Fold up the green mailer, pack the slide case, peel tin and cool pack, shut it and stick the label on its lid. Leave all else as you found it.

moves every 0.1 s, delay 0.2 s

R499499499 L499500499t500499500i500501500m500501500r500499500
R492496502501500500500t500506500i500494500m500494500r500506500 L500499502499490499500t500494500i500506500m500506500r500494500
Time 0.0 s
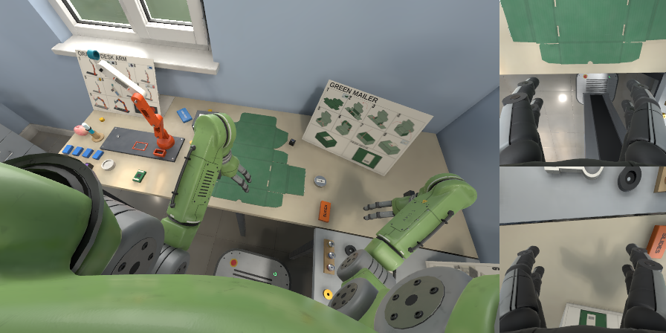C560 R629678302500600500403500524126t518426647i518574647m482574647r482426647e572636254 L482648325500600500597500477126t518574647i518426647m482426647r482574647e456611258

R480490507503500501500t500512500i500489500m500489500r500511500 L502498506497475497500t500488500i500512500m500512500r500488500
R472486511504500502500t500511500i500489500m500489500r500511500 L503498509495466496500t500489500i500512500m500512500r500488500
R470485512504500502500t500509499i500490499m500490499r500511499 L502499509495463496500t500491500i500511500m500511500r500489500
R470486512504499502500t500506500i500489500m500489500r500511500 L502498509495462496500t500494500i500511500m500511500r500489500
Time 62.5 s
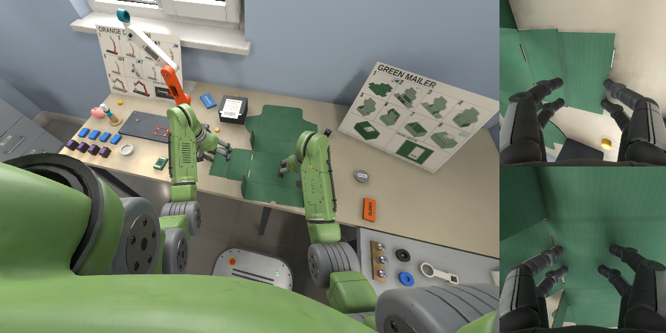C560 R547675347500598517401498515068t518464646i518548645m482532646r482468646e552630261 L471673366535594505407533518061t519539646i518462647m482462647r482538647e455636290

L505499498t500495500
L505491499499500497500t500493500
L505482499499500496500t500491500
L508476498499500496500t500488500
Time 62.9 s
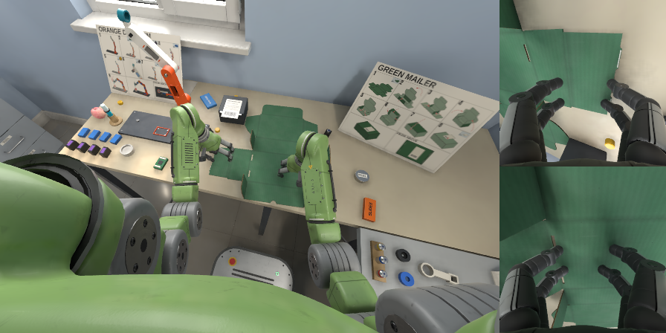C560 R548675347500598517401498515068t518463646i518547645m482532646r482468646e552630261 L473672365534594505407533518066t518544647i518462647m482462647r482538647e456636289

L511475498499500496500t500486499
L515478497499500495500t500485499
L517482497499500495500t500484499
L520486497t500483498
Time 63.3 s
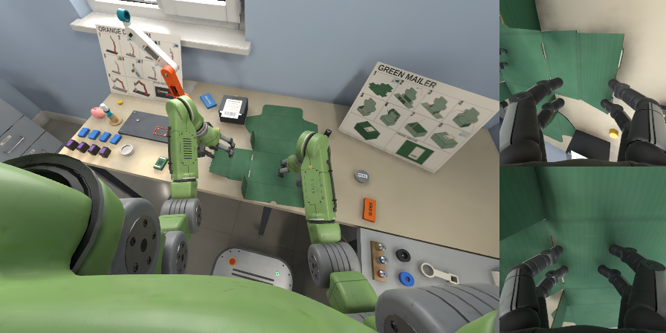C560 R548675347500598517401498515068t518463646i518547645m482532646r482468646e552630261 L475663365537593505408536518067t518545647i518462647m482462647r482538647e456633291

L521490497499500496500t500483498
L521494496498501495500t500484498
L516495497t500489499
L498486500t500495500r500503500
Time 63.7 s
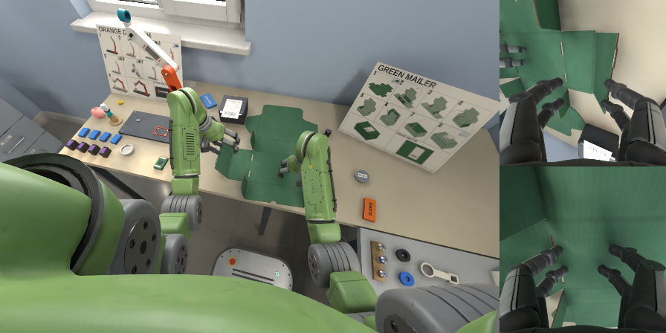C560 R548675347501598518401498515068t518463646i518547645m482532646r482468646e553630261 L481655364540592505409539518058t519537646i518462647m482462647r482538647e458631293

L481475503501499499500t500508502
L483481502t500511502
Re499505496 Le498485497
hold
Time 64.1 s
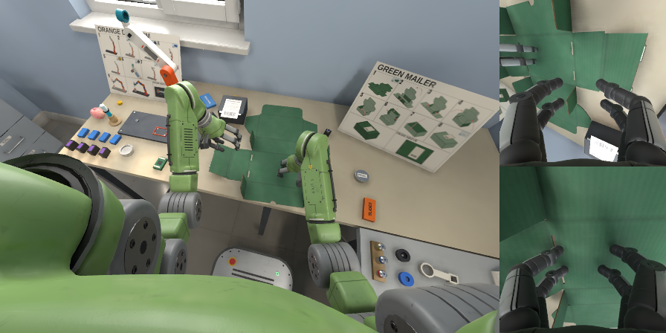C560 R547675347500598517401498514068t518464646i518548645m482532646r482468646e552630261 L481649364543590503411541518050t518528646i518462647m482462647r482538647e456626293

Lt500502500
hold
L496503500499500501500t500496500i500503500m500504500r500497500
L481516498498500503500t500495500i500505500m500505500r500495500
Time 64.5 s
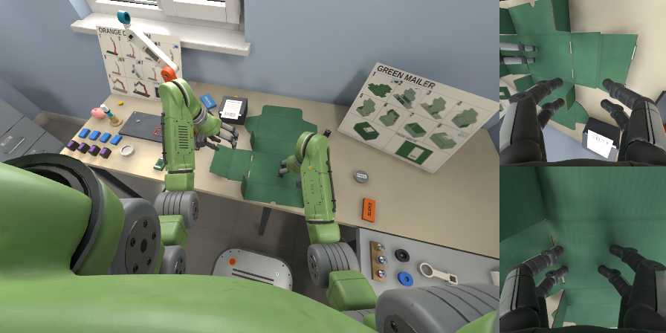C560 R547676347500598517401498515068t518464646i518548645m482532646r482468646e552631261 L479648364543590504411542518059t518537647i518462647m482462647r482538646e456623292

L468529497497500505500t500495500m500505500
Re499505496 L468536499t500494500i500505500m500505500r500495500e493505494
L475538502t500494500i500505500m500505500r500495500
L485539502t500494500i500505500m500505500r500495500
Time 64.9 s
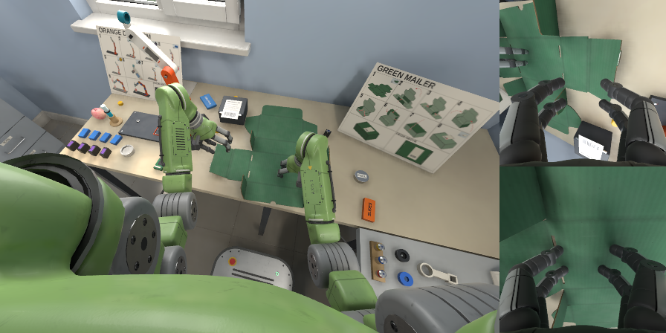C560 R547676347500598517401498515068t518464646i518548645m482532646r482468646e552631261 L472655363539592501409539517052t518533647i518466647m482466647r482535647e454624291

L493535502t500494500i500505500m500506500r500495500
L500524500t500494500i500505500m500506500r500495500
L506512499t500494500i500505500m500506500r500495500
L515504498t500494500i500505500m500506500r500495500
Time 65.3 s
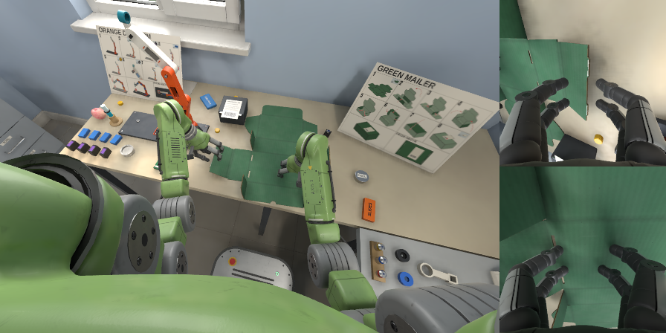C560 R547676347500598517401498514068t518464646i518548645m482532646r482468646e552631261 L465670364539592500409538516039t518526647i518471647m482472647r482529647e453628290

L521500498t500494500i500505500m500506500r500495500
L522498497t500494500i500505500m500506500r500495500
L519496497t500494500i500505500m500506500r500495500
L515495498t500500499i500505500m500506500r500495500
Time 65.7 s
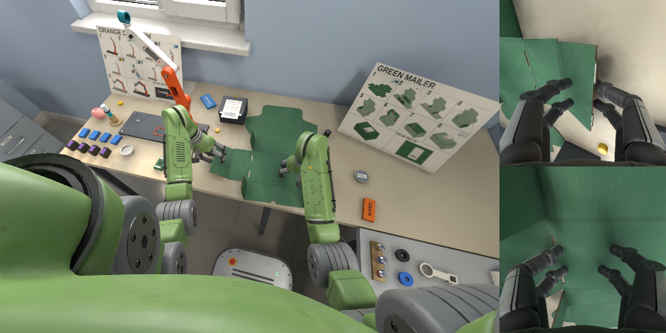C560 R547676347500598517401498514068t518464646i518548645m482532646r482468646e552631261 L470673363538592501409538516026t518519647i518477647m482479647r482524647e454630288

L511495499i500505500m500506500r500495500
L505497500500500499500t500502500i500505500m500506500r500495500
L500498501i500505500m500506500r500495500
L499499501500500499500i500505500m500506500r500500499
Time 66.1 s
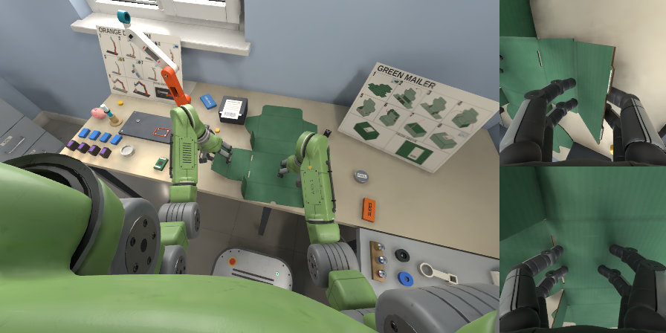C560 R547676347500598517401498514068t518464646i518548645m482532646r482468646e552631261 L476671362538592501409538516018t518516646i518483647m482485647r482518647e456631287

Li500505500m500506500r500501500
Lt500501500i500505500m500506500
L502498500500500501500i500505500
L506489499501500506500i500506500
